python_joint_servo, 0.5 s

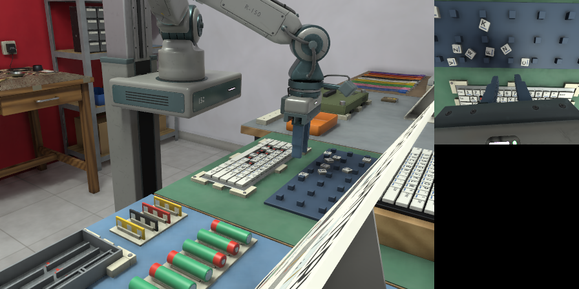R joints -110 -67 -114 104 -71 62 24, 515 -227 50, 0 1 -100, -1 -100 -1, 30. Torso joints 523. Base. Camera 711 -972 324, -45 83 -33, 88 48 1
arm.servo_j([-1.912, -1.176, -1.998, 1.816, -1.243, 1.083, 0.427])
arm.gripper.move(0.030)
torso.move(0.523)
base.move(0.000, 0.000, 0.000)

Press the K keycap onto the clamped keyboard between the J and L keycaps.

arm.servo_j([-2.156, -1.267, -2.035, 1.519, -1.205, 1.141, 0.241])
